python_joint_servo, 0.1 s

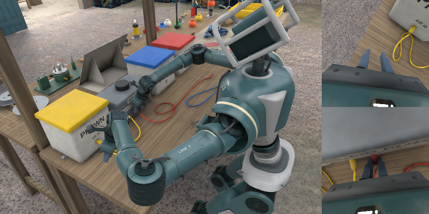R joints 92 6 -108 70 -106 64 -109, 604 1 57, 43 0 -90, 0 -100 0, 14. L joints 120 76 -122 117 -104 72 -119, 454 374 130, 36 11 -93, 31 -95 1, 30. Torso joints 361. Base. Camera -108 785 816, 47 -66 -58, -84 -53 -7
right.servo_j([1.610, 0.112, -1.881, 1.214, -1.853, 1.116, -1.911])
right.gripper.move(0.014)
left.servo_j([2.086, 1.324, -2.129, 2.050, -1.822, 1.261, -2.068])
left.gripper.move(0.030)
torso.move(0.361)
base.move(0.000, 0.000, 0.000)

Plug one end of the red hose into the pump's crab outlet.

right.gripper.move(0.030)
